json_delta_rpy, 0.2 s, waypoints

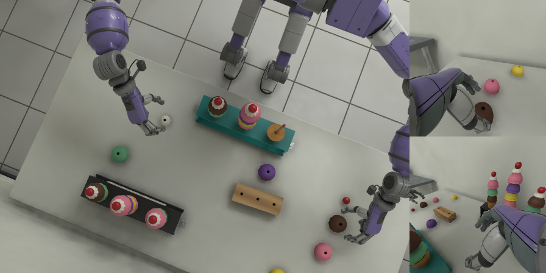R 522 -201 944, -19 54 -82, 94 34 0, 66, tips 15 7 124, 24 87 126, 6 87 125, -10 40 66. L 608 465 806, 28 -50 -82, -87 -50 0, 65, tips 15 -7 125, 24 -87 125, 6 -88 125, -10 -40 66. Base. Camera 695 16 2256, -12 -5 -99, -37 93 0

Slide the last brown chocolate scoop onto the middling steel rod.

{"right": {"position": {"x": 0.2, "y": 0.1, "z": -0.1}, "thumb": {"thumb_x": 0.8, "thumb_y": 0.0, "thumb_z": -0.1}, "index": {"index_x": -0.1, "index_y": 0.4, "index_z": -0.1}, "middle": {"middle_x": 0.0, "middle_y": 0.2, "middle_z": 0.0}, "ring": {"ring_x": 0.0, "ring_y": 0.0, "ring_z": -0.5}}, "left": {"position": {"x": 2.6, "y": -4.6, "z": -24.2}, "thumb": {"thumb_x": 0.0, "thumb_y": 0.2, "thumb_z": 0.0}, "index": {"index_x": 0.0, "index_y": -0.1, "index_z": 0.0}, "middle": {"middle_x": 0.0, "middle_y": -0.1, "middle_z": 0.0}, "ring": {"ring_x": 0.0, "ring_y": -0.1, "ring_z": -0.6}}, "base": {"forward": 0.1, "left": 0.1, "turn_left": 0.0}}
